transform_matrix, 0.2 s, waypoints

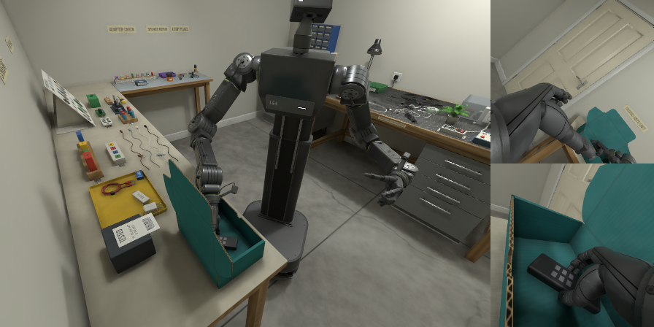R 610 -81 21, 8 20 -98, 96 24 12, 35, tips 13 15 104, 19 63 106, 6 63 105, -8 35 47, -18 35 43. L 345 344 193, 42 -90 11, -91 -42 4, 81, tips 13 10 103, 18 -89 104, 3 -89 105, -11 -90 102, -24 -88 86. Base. Camera 1003 146 627, -78 -28 -57, -37 93 4
right matrix: -0.259 0.963 0.076 0.610 0.951 0.240 0.197 -0.081 0.171 0.123 -0.978 0.021; gripper: 0.035; thumb: 0.013 0.015 0.104; index: 0.019 0.063 0.106; middle: 0.006 0.063 0.105; ring: -0.008 0.035 0.047; little: -0.018 0.035 0.043
left matrix: -0.013 -0.908 0.419 0.345 0.114 -0.417 -0.901 0.344 0.993 0.036 0.109 0.193; gripper: 0.081; thumb: 0.013 0.010 0.103; index: 0.018 -0.089 0.104; middle: 0.003 -0.089 0.105; ring: -0.011 -0.090 0.102; little: -0.024 -0.088 0.086
base: 0.000 0.000 0.000

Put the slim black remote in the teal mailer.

right matrix: -0.259 0.963 0.077 0.610 0.951 0.240 0.196 -0.081 0.171 0.124 -0.978 0.020; gripper: 0.022; thumb: 0.013 0.014 0.104; index: 0.019 0.062 0.106; middle: 0.006 0.062 0.105; ring: -0.008 0.035 0.048
left matrix: -0.014 -0.908 0.419 0.345 0.114 -0.418 -0.901 0.345 0.993 0.035 0.109 0.193
